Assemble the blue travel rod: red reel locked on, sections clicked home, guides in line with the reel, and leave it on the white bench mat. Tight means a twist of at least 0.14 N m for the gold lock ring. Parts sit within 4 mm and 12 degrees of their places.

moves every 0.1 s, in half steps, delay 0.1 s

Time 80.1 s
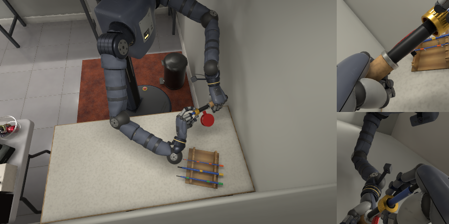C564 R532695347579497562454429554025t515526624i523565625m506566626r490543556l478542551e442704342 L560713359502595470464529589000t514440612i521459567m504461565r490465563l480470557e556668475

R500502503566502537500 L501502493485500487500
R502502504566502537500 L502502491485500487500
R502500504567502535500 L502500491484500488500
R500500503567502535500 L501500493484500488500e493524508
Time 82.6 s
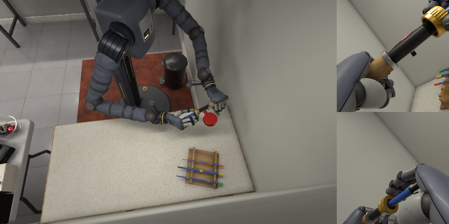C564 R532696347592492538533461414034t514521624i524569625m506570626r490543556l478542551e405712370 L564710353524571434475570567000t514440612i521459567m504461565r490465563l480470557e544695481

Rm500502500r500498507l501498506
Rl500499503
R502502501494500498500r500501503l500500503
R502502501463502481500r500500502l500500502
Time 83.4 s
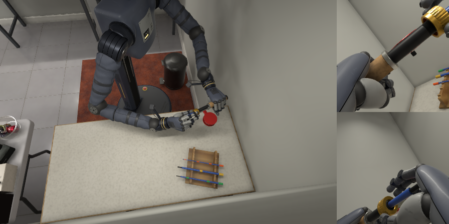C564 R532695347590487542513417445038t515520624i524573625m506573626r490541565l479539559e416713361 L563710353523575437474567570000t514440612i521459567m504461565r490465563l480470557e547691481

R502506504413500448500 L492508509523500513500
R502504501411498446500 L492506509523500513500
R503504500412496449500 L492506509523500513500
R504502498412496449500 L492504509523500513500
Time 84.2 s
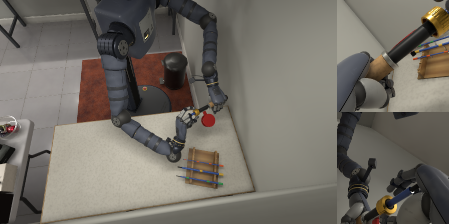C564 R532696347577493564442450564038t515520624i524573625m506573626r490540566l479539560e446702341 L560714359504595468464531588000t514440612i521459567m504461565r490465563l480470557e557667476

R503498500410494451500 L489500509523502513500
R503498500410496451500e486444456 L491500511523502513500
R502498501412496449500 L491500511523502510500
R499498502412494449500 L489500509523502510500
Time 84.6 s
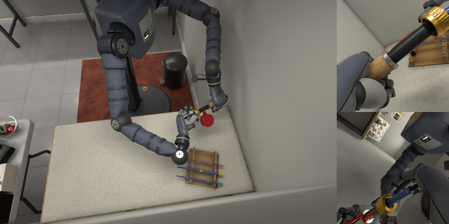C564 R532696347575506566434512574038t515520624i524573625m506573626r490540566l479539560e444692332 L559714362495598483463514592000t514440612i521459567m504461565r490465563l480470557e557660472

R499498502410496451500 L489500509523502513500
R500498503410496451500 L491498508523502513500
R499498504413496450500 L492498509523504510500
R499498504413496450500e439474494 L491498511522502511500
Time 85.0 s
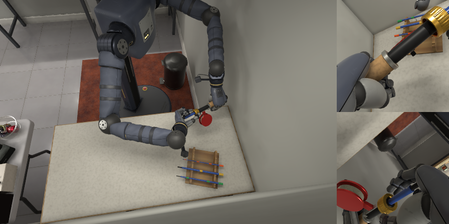C564 R532696347578520559450576541038t515520624i524573625m506573626r490540566l479539560e432685329 L557714364486599500463495593000t514440612i521459567m504461565r490465563l480470557e555657466

R499500504415496452500 L491496511522502511500
R499500504425496458500 L493496508520502510500
R499500504440498466500 L495496506516502509500
R499500502465500480500 L497498503509502505500
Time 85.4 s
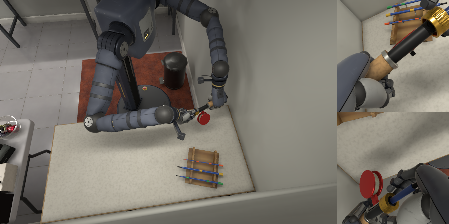C564 R532695347584525548480597485038t515520624i524573625m506574626r490540566l479539560e420682330 L555713367478596516465477591000t514440612i521459567m504461565r490465563l480470557e552656461

R499502502488500492500
L500500500500500500500
hold
Rt500504500i500496500m500495499
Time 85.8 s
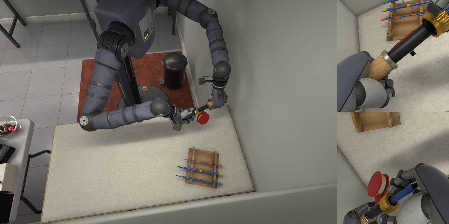C564 R532695347586524546486596475038t515520624i524573625m506574626r490540566l479539560e418683330 L555713367476595518466474590000t514440612i521459567m504461565r490465563l480470557e551655460

Rt500505500i500495500m500494499
Ri500495500m500499500
Rt500504500i500501500
Rt500504500i500501499
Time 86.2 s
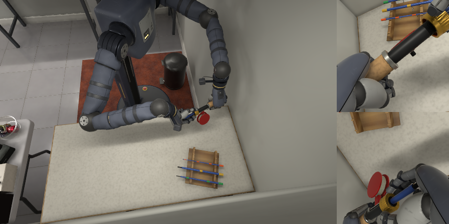C564 R532695347586525546486596475031t515525624i524570626m506572626r490540566l479539560e418682330 L555713367476595518466474590000t514440612i521459567m504461565r490465563l480470557e551655460

R502502501
Rt500504500
Rt500501500i500501500
Rt500506498i499497500m500495498r500500499l500500499
Rt501514496i499493499m500491497r500500497l501500497
Rt501520493i499490498m499488496
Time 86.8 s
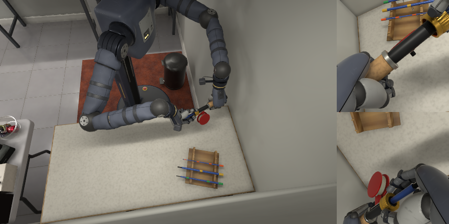C564 R532695347586524546486596476027t516529624i524571625m506572625r490540565l478539559e418683330 L555713367476595518466474590000t514440612i521459567m504461565r490465563l480470557e551655460

Rr500500497l501501497
Rm500488496r500500497
Rt501518494r500500497l500500498
R500502503506500502500r500500497l500500498
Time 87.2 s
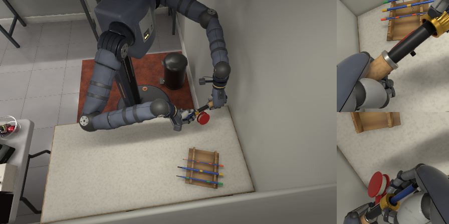C564 R532695347586524546486596476025t516531624i524569625m506571625r490540561l479540555e418683330 L555713367476595518466474590000t514440612i521459567m504461565r490465563l480470557e551655460

R500502500528500517500l500500498
R501504498550502531500r500501497l500501498e542498486 L500500500497500500500
R504504498562502536500 L503502497493500496500
R504504498566502537500 L505502494487500494500
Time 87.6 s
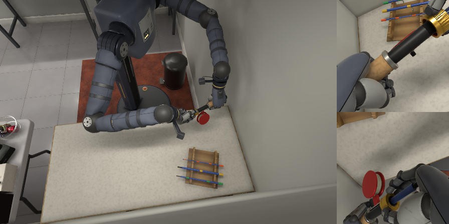C564 R532695347582524552468594507025t516531624i524569625m507571625r490541558l479541553e425683328 L555713367478596516465477591000t514440612i521459567m504461565r490465563l480470557e552656461

R501502498565502535500r499501499l500501498 L504502493483500493500
R502504501563502537500 L502502494482500490500
R500504503563502537500 L502502494484498491500
R502504501565502535500r500502499 L504504493483498493500e511496518
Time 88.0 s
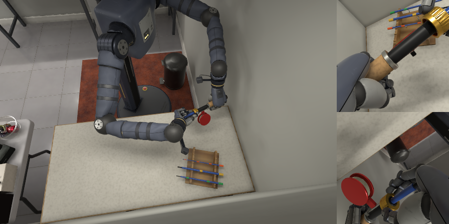C564 R532695347577519561445567549025t516531624i524569625m507571625r490541557l478542551e436686328 L556713365485599504464490593000t514440612i521459567m504461565r490465563l480470557e554657466

R502504501565502535500 L504504493483498493500
R502504501565502535500 L504502493484498491500
R500504503565502535500 L504504493484498491500
R500504503565502535500 L504504493484498491500
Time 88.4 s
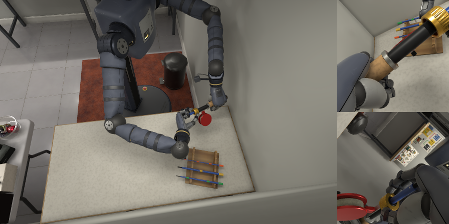C564 R532696347574509566434519572025t516530624i524569625m507571625r490543556l478542551e444691331 L557713363491599491464505593000t514440612i521459567m504461565r490465563l480470557e556658470

R500504503565502535500 L505504494485498490500
R500504503566504537500 L505504494485498490500
R499504504566504537500 L504504493485498490500
R499504504565504535500e494538532 L504504493485498490500
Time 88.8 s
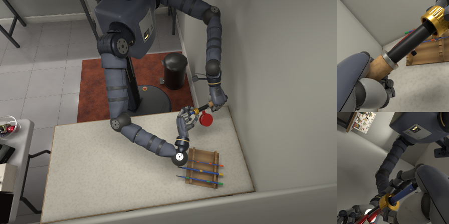C564 R532696347575497566438464570025t517530624i524569625m507571625r490543556l478542551e446698336 L559713361498598479464519591000t514440612i521459567m504461565r490465563l480470557e557661473

R499504504565504535500 L505504494485498490500
R499502504566502537500 L505504494485498490500
R499502504566504537500 L505504494485498490500
R499500504565504535500 L505504494485498490500
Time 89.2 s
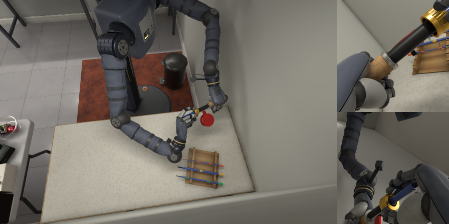C564 R532696347579488560456421542025t517530624i524569625m507571625r490543556l478542551e441705343 L560713359504594467465532588000t514440612i521459567m504461565r490465563l480470557e557666476

R497500503565504535500 L502504494485498487500
R499500502565504535500 L505502494485498487500
R499500504565504535500 L505504494485498487500
R499500504563504537500 L505504494485498487500
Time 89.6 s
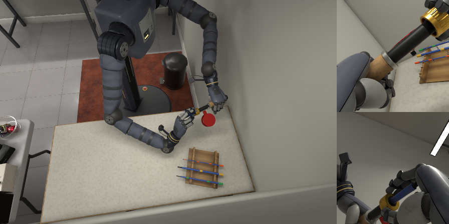C564 R532696348584483551482402498025t516530624i524568625m507571625r490543556l478542551e429710351 L561712357510589456467545583000t514440612i521459567m504461565r490465563l480470557e555674478

R497500503563504537500 L504502495485498487500
R499500502565504538500 L504502495485498487500
R499498502565506538500 L504502495483498485500
R497498503563506537500 L504502495483498485500
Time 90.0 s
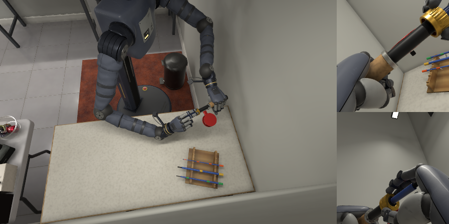C564 R532696348590485541508413451025t516530624i524568625m507571625r490543556l478542551e415711359 L562711355517582446469557576000t514440612i521459567m504461565r490465563l480470557e552683480

R499500502563504537500 L504500495485500487500
R502500501562504536500 L504500495484500488500
R502500501556504533500 L504500495484500488500
R499500502544502528500 L503500497488500489500e482526503
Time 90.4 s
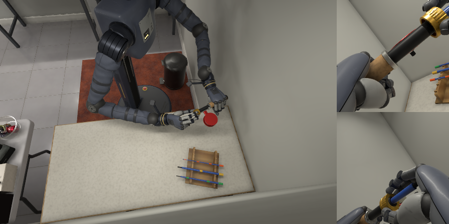C564 R532695348594492533525449417025t516530624i524568625m507571625r490543556l478542551e406713370 L563710353523574437473567569000t514440612i521459567m504461565r490465563l480470557e546692481

R499500502525502517500 L501500498494500492500
hold
hold
hold
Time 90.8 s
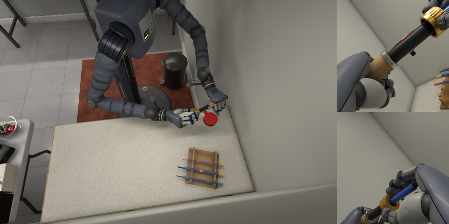C564 R532695348595495532528461412025t515530624i524568625m507571625r490543556l478542551e405715375 L563710353525572435474570567000t514440612i521459567m504461565r490465563l480470557e545694481

hold
Rt500514496i499494499m499492498
R500502500t500505499i500498500m500497500
Rt500499500i500501500m500501500
Rt500498500i500502500m500502500
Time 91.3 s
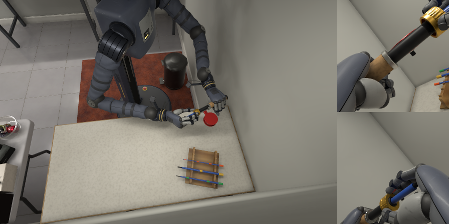C564 R532695348595495532527461412027t515529624i525569625m506572626r490543556l478542551e405714375 L563710353525572435474570567000t514440612i521459567m504461565r490465563l480470557e545694481

Rt500497500i500503500m500503500
Rt500497500i500504500m500503500
Ri500502500m500501500
Rt500496500m500499499r500498503l500499503
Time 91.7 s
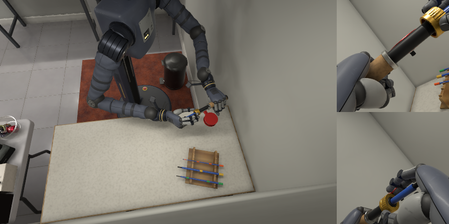C564 R532695348595495532527461412034t515525624i525573625m506575626r490543556l478541551e405715375 L563710353525572435475570567000t514440612i521459567m504461565r490465563l480470557e545694481

R500502500494498498500t500496500i499500500r500497504
R501502498465498482500t500496500r500498506l501498506e510488455
R501504498434498463500l501499503
R503506500417496452500 L497504500507502504500
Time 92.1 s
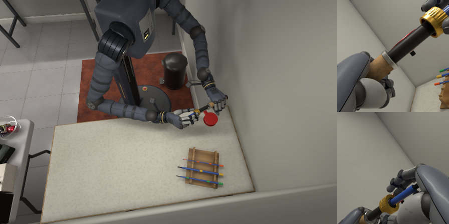C564 R532695348593489535518430431038t515521624i524573625m506574625r490540562l479539556e407713367 L563710353524572435474569567000t514440612i521459567m504461565r490465563l480470557e545694481

R504506498413494450500r500500502l500500502 L496508505516502509500
R504506498412494452500r500500502 L495508509523502510500
R503504500410494451500r500500502 L494508510523502510500
R503502500410494451500r500500502l500500502 L492506509523502510500
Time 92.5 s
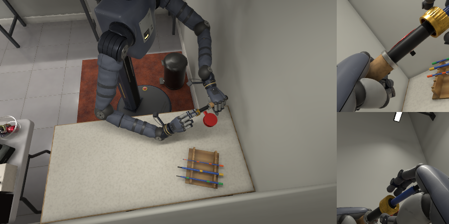C564 R532696348587483546490402481038t515521624i524573625m506574625r490540564l478539558e424712354 L562711355517582445469557576000t514440612i521459567m504461565r490465563l480470557e552683480

R504502498410494451500 L492506509523502510500
R505502497412494449500 L494506510525502511500
R505500497412496452500 L492506512526502510500
R504498498412496452500l501500500 L491504511525502508500e514432481
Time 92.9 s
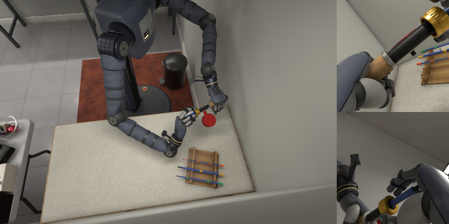C564 R532696347580486559455421542038t515521624i524573625m506574625r490540566l478539559e441706344 L561713358508591460465540585000t514440612i521459567m504461565r490465563l480470557e556670477

R503498500410494451500 L489502509523502510500
R504498498410496451500 L491502508523502510500
R504498498410496451500 L491502508523502510500
R502498501410496451500 L492500509523502510500
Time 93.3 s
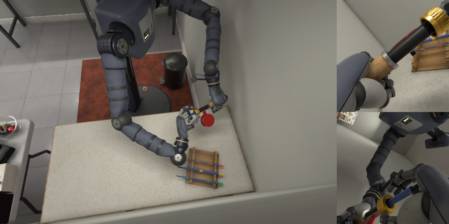C564 R532696347575499566435483574038t515521624i524573625m506574625r490540566l479539559e447696335 L559714361499597476463522590000t514440612i521459567m504461565r490465563l480470557e558660473

R502496501410496451500 L491500508523502510500
R502496501412496452500 L491498508523502510500
R500496503413496450500e459470480 L491498508523502510500
R500498503413496450500 L493496508523500510500e489500477
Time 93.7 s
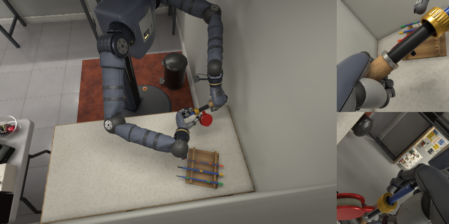C564 R533696347576515563440554559038t515521624i524573625m506574625r490540566l479539559e439689330 L557714363490599493464503593000t514440612i521459567m504461565r490465563l480470557e556655469

R499498504413496450500 L493496508523500513500
R499498504413496450500 L492496509522500514500
R499500504415498452500e435478499 L492496509521500513500
R496500505425498455500 L493496508519500512500
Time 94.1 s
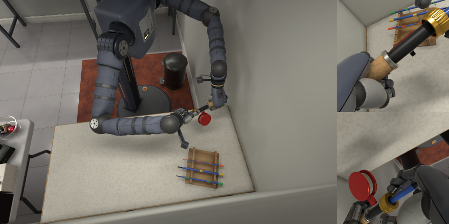C564 R533695347582524552469595505038t515521624i524573625m506574625r490540566l479539559e425683329 L556714366481598510465483592000t514440612i521459567m504461565r490465563l480470557e554656464

R497500503438498464500m500499500 L495496506516500509500
R500500503463498478500 L497496503509500505500
R502502501487500491500
hold
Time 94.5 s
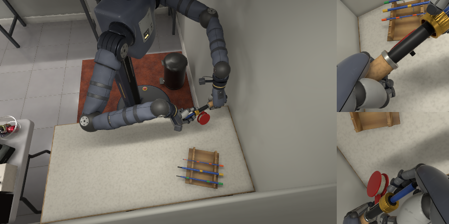C564 R532695347585524546486596475038t515521624i524573625m506574625r490540566l479539559e418683330 L555713367476596518465474590000t514440612i521459567m504461565r490465563l480470557e552655461

hold
Rt500502500i500497500m500500501
Rt500504500i500496500m500501500
Ri500496500
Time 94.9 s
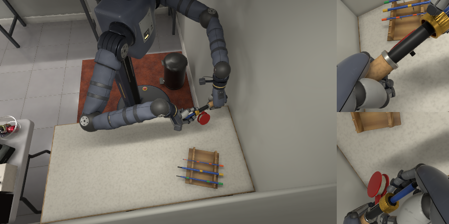C564 R532695347586524546486596475035t515523624i524571625m506574626r490540566l479539559e418683330 L555713367477596518465474590000t514440612i521459567m504461565r490465563l480470557e552655461

Rt500504500i500501500m500500499
Ri500501500
Rt500503500
Rt500503500
Rm500501500
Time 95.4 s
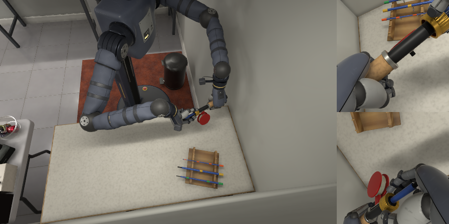C564 R532695347586524546486596476030t515529624i524572625m506575625r490540566l479539559e418683330 L555713367476596518465474590000t514440612i521459567m504461565r490465563l480470557e552655461

Rt500503500
hold
Rt500498500
Rt500505499i500496500m500497500r500500499
Rt501514496i499492498m500493498r500500497l500500497
Rt502520494i499489498m500490498
Rr500500497
Rt502519494i499490498r500500497l501501498
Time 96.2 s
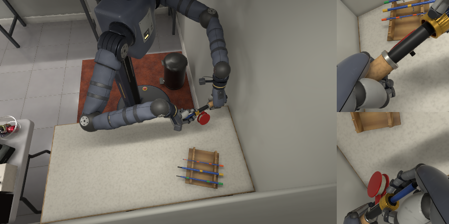C564 R532695347586524546486596476025t515531624i524570625m506572625r490540563l479539557e418683330 L555713367476596518465474590000t514440612i521459567m504461566r490465563l480470557e552655461

Rm500491498l501501498
Ri498490497r500500497l501501498
R502502501503500503500l500500498
R502502501525500514500r500501497l500500498
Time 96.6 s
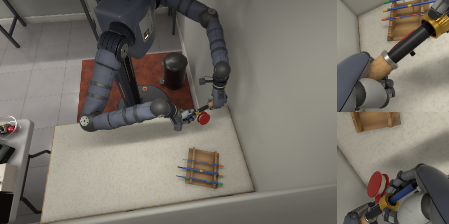C564 R532695347585525546485596477025t515531624i524569625m506572625r490540559l479540554e419683330 L555713367476596518465474590000t514440612i521459567m504461565r490465563l480470557e552655461

R503504500550502528500
R504504498562502536500r500501498l500501498e552504490 L500502497494502498500
R503504500565502538500 L501502493487500494500
R503504500566502537500 L504502493482500490500
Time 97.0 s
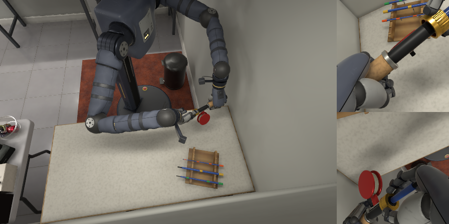C564 R533695347581524554462591517025t515531624i524569625m507572625r490541557l478541552e428683328 L555713367479597514465479591000t514440612i521459567m504461565r490465563l480470557e553655462

R502504501566502537500r499501499 L504502493482500490500
R503502503566502537500 L504502493483500493500
R502504501566502537500 L502502491483498493500
R503504503566502537500 L504502493482498490500
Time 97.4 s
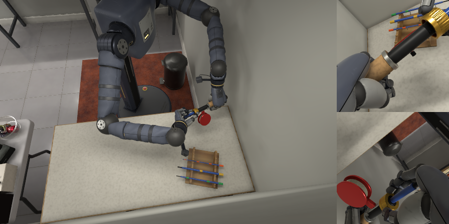C564 R533696347576517562441558556025t515531624i524569625m507572625r490542556l478541551e438687329 L556714365486599501464493593000t514440612i521459567m504461565r490465563l480470557e555657467

R502504504566502537500 L504502493482498490500e507520519
R502504504566502537500 L504502493484498491500e504524517
R502504504566502537500 L504502493484498491500
R502504504566502537500 L505502491484498491500
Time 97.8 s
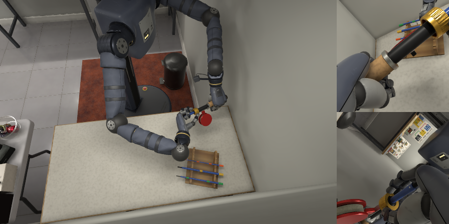C564 R533696347574506566433507574025t515531624i524569625m507572625r490542556l478541551e445692332 L558713363493599488464508593000t514440612i521459567m504461565r490465563l480470557e556661471

R502504504566502537500 L504504493485498490500
R502504504566502537500 L504504493485496490500
R500504506566504537500 L504504493485496490500
R500502506566504537500e484540534 L504502493485498490500
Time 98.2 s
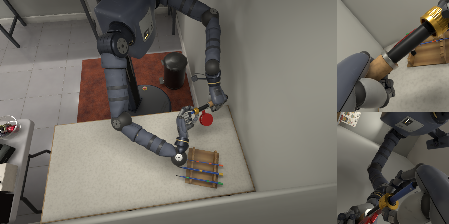C564 R533696347576494564443448563025t516531624i524569625m507572625r490542556l478541551e446699338 L559713360500597475464524590000t514440612i521459567m504461565r490465563l480470557e557665474

R499502504566504537500 L504502493485498490500
R499502504566504537500 L504504493485496490500
R499500504567504535500 L504502493484496488500
R499500504567504535500 L504502493485498487500
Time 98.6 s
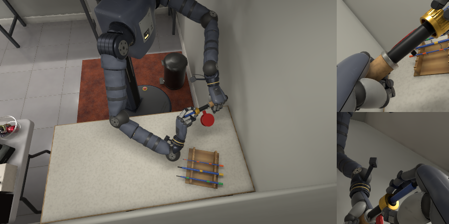C564 R532696348580486558461414534025t516531624i524569625m507572625r490542556l478541551e439707345 L560713358505593464465535587000t514440612i521459567m504461565r490465563l480470557e556670477

R500500506566504537500 L505504494485498487500
R499500504566504537500 L505504494485498487500
R500498503566504537500 L502504494485496487500
R500498503566504537500 L502502494485496487500
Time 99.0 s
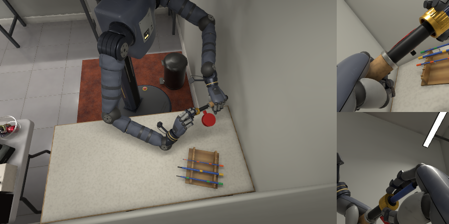C564 R532696348586483548488402488025t515531624i524569625m507571625r490542556l478541551e426711353 L561712356512588453467548581000t514440612i521459567m504461565r490465563l480470557e554678479

R499498504566504537500 L504502495485498487500
R499498504565504538500 L504502495485498487500e488526505
R500498503563504537500t501517494i499492498m499493497r500501499 L504502495485498487500
R500498503563504537500t501514496i499493499m499494498 L502502494483498485500
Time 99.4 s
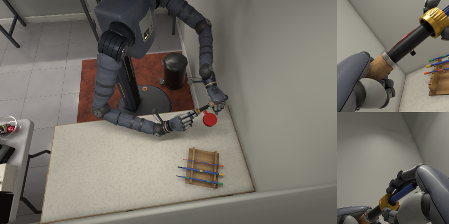C564 R533696348591487539513420442025t515531624i524569625m506572625r490542556l478541551e412711361 L562711355518581444470559575000t514440612i521459567m504461565r490465563l480470557e551685480

R499498502563504537500t501513496i499494499m500495498 L502500494483500485500
R499500502556504533500t502516495i499493498m500495498 L502500494485500487500
R502500501547504528500t502518494i499492498m500493498 L503500497488500489500
R502502501528502517500t503520493i499491497m500492497 L501502498494500492500
